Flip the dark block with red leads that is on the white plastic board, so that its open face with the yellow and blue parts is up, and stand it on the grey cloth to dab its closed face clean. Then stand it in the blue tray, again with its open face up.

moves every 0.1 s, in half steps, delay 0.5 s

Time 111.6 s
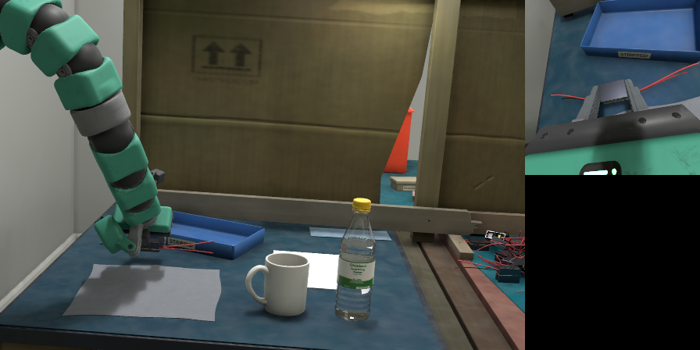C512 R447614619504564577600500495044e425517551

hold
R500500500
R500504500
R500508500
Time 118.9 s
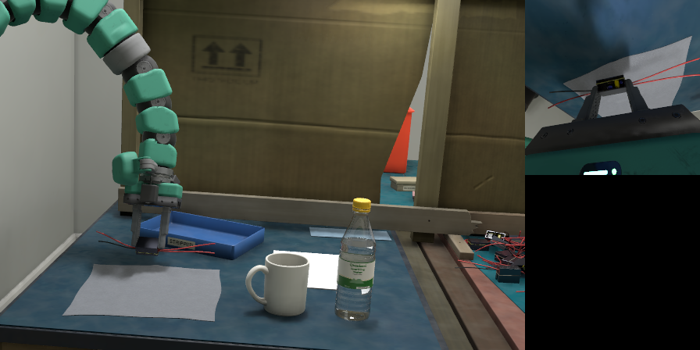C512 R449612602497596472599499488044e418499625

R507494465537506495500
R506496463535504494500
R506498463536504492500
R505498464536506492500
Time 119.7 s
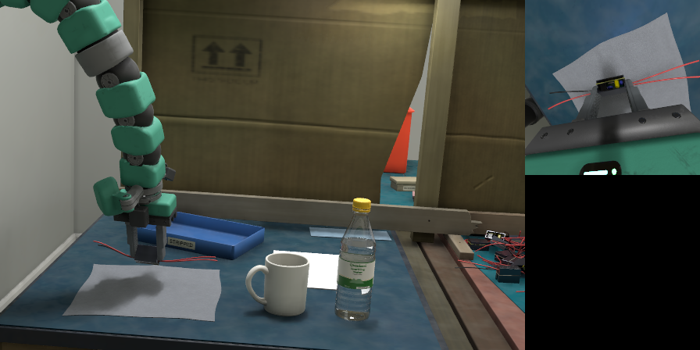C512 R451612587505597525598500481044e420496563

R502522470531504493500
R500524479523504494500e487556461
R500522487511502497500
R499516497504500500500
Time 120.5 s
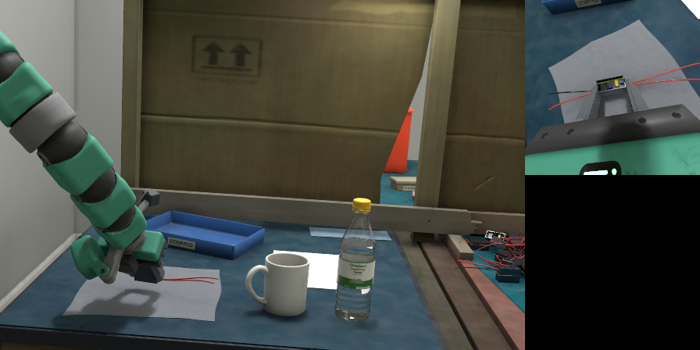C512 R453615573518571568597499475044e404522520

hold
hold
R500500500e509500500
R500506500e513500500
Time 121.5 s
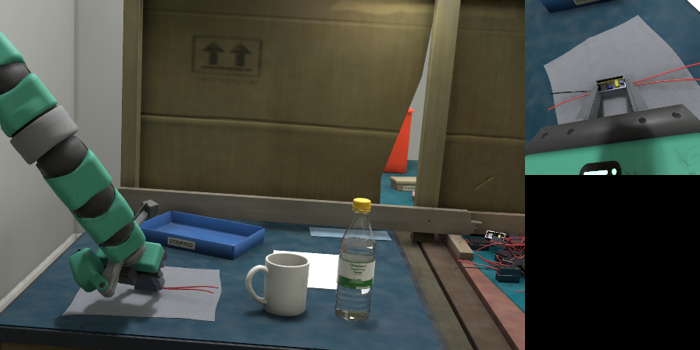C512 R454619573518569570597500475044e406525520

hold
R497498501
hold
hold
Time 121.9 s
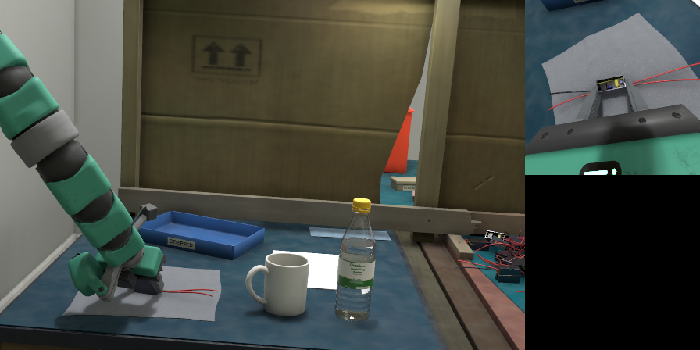C512 R453620573519569570597500475044e407526520

hold
R499500502500500500510
hold
R498498499
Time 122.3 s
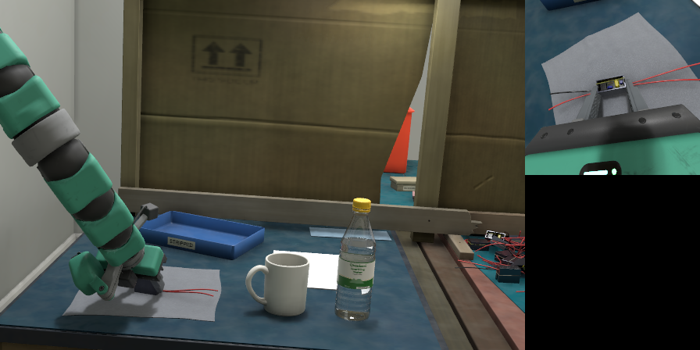C512 R453620573518569570597500475044e407525520

hold
R500496500497500501500
R499498502489500503500
R499496502479500505500
R501496498475500505500
R501496498477500506500
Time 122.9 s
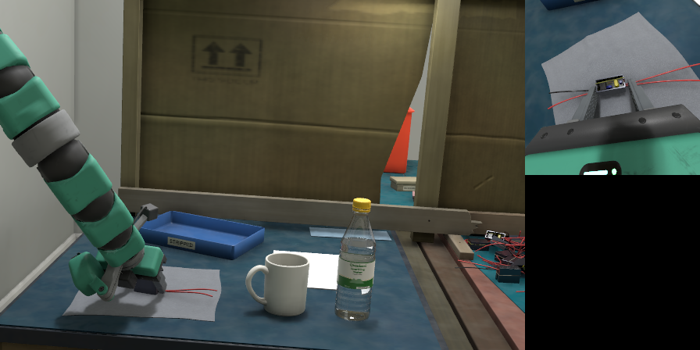C512 R453620573518569570597500475054e407526520

R500496500486500504500
hold
hold
hold
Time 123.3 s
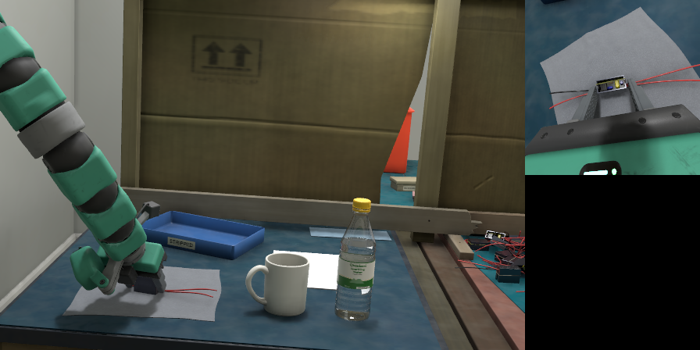C512 R453620573517575564597500475054e409521523

R498498499498500499479
hold
hold
hold
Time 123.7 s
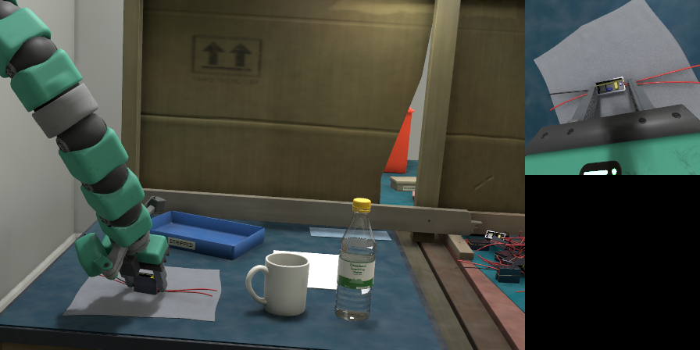C512 R453620573514582555597500475054e413516528

hold
hold
hold
hold
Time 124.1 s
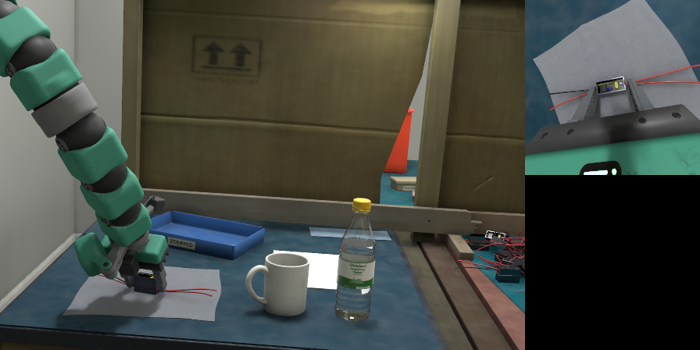C512 R453620573515582555597499475054e413515528

R500496500
R500488500
R499478502
R499454502
R501434507
R504434527503504499500
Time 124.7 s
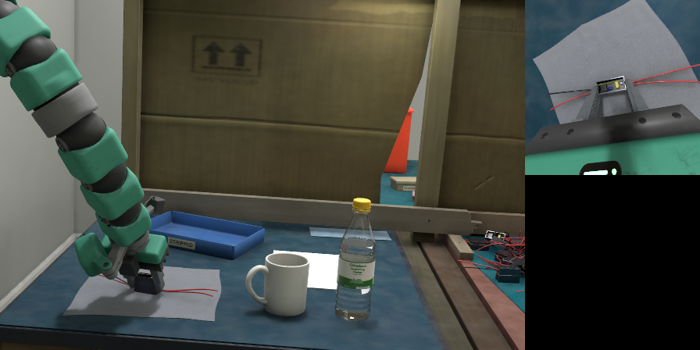C512 R453620573515582555597500475044e413515528

R510444550503512499500
R513468575502516501500
R515486592502520501500
R518494598501522498500
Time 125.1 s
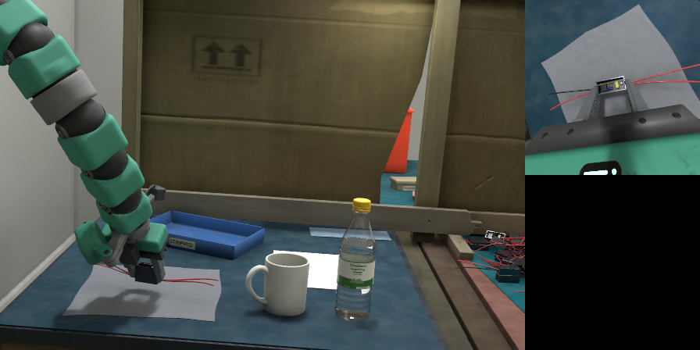C512 R453613573515583554597499475044e412511529

R518496600501522498500
R516498599501522498500
R516498599501522498500
R516498599501522498500
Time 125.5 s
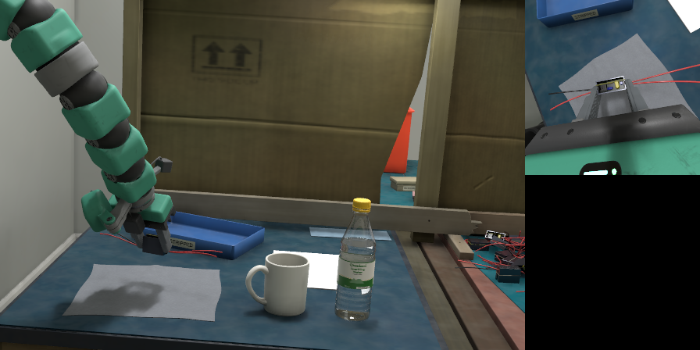C512 R455604586519583553594500466044e410501537

R517498597501522498500
R516498599501522498500
R515498601501522498500
R516498599501522498500
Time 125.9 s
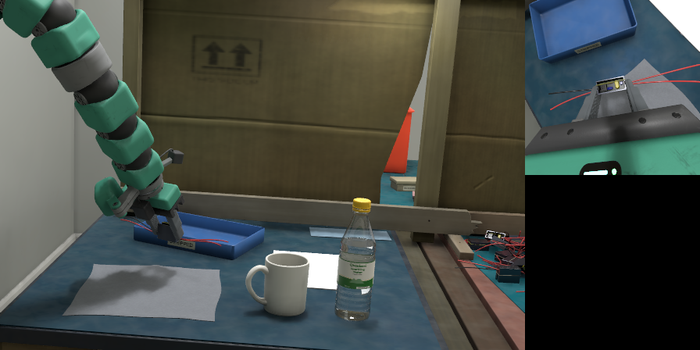C512 R459604607528582549587500451044e414500552

R516500599501522498500
R516504594499522497500
R513508586499520497500
R509520559499514497500
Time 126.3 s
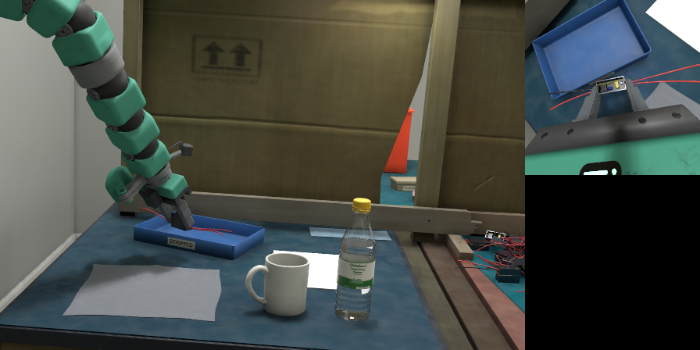C512 R463604629536582544578500437044e418501571

R506532532501508498500e512536529
R501538514
R500536504
R499524497
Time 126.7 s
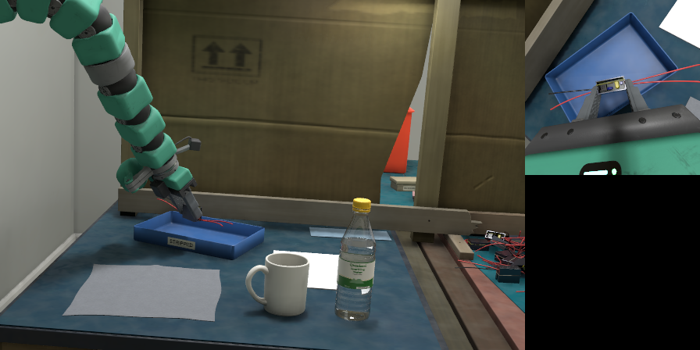C512 R467605650542582538567500425044e420501594

R498512499
R497504501
R497500501
hold
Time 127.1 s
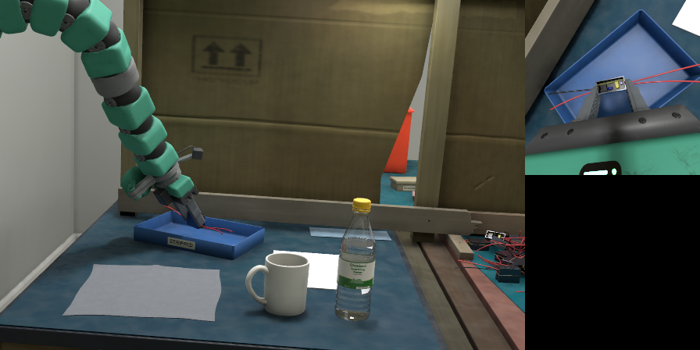C512 R468612657545582536562500422044e422508604

hold
R500498500
R501500503
R503502508
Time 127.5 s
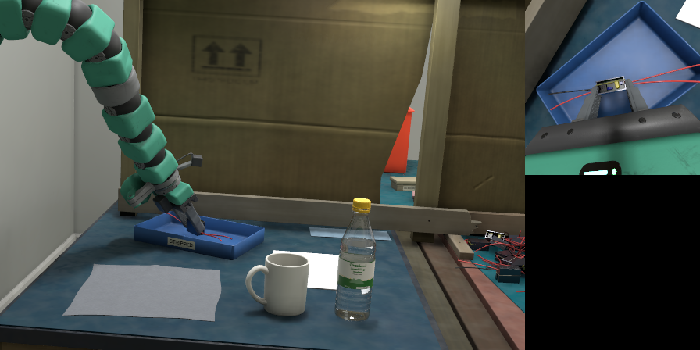C512 R468616656545582536562500422044e423512602

R503502511
R504502509
R503502508
R503504506
R503504504
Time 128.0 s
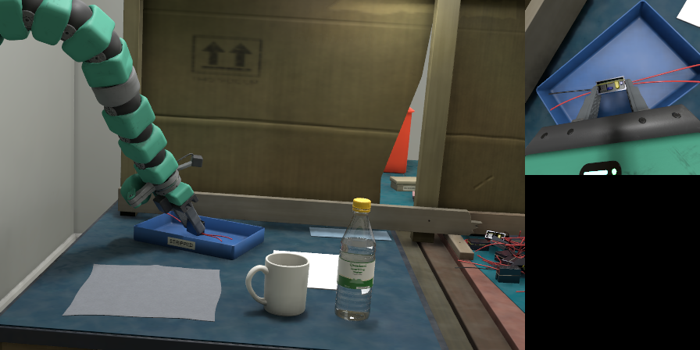C512 R468616657545582536563500422044e423513603

R500506500
R498508499
R500508500
R499508502
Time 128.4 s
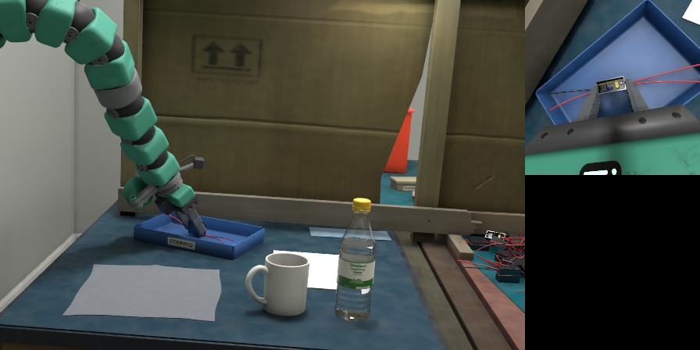C512 R469617659545582536563500422044e424514605

R500498500
hold
hold
R497498501
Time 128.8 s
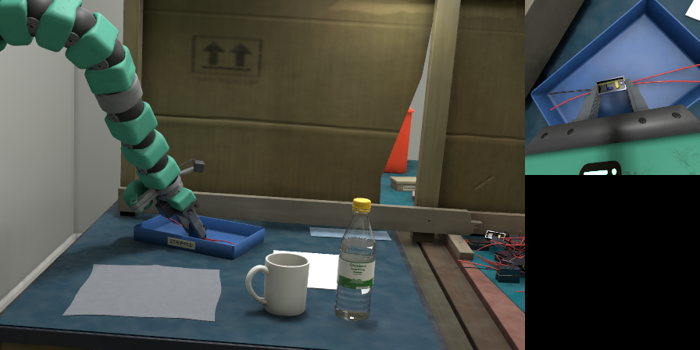C512 R469619659545582536563500422044e424516605

hold
hold
R499498502500500500513
hold
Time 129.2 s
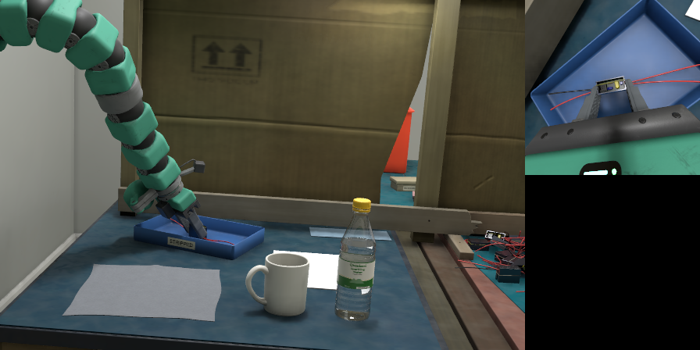C512 R469619659545582536563500422044e424517605

hold
hold
R498494499
R496484498
R494466495
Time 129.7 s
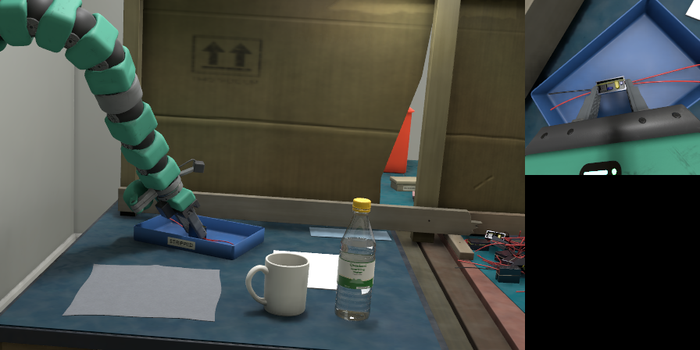C512 R469619659545582536562500422044e424517605

R487430491
R481400485
R475392482
R479402484
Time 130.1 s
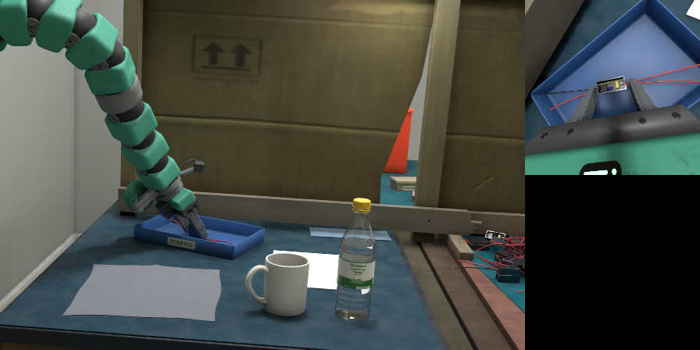C512 R469619659545582536562500422057e424516605

R486434488
R495466493
R497488496
hold
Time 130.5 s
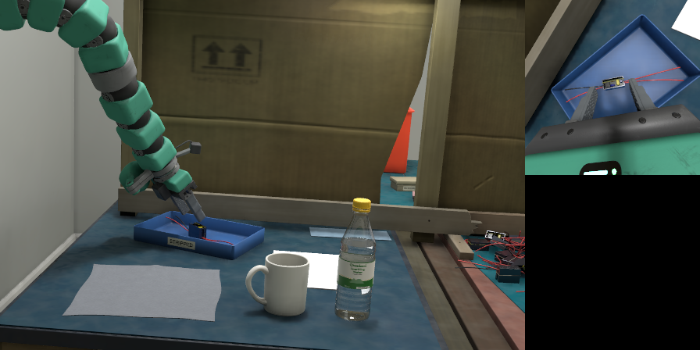C512 R466606657545582536562500422057e419503604

hold
R500498500
hold
hold
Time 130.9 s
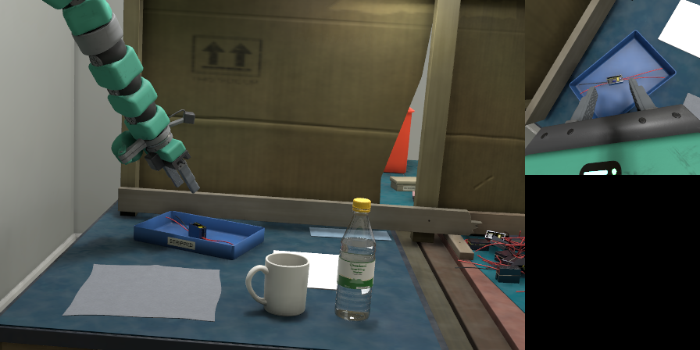C512 R463591654545582535562499422057e411488607

hold
hold
hold
hold
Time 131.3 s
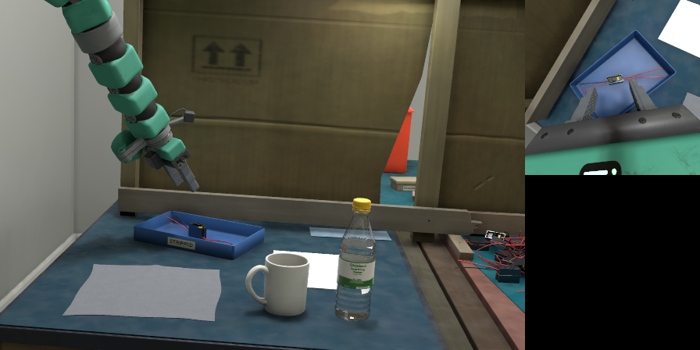C512 R463591654545582536562500422057e410487607

hold
hold
hold
hold
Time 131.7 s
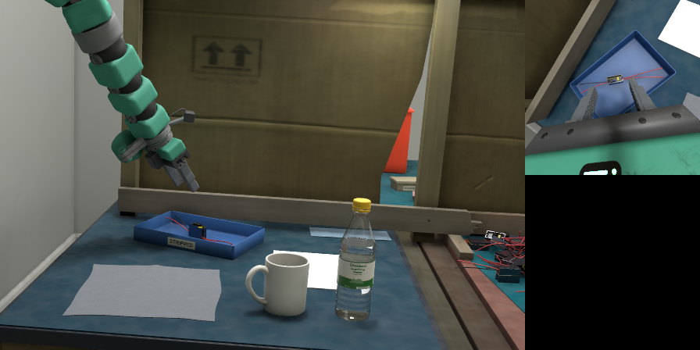C512 R463591654545582535562500422057e410487607

done
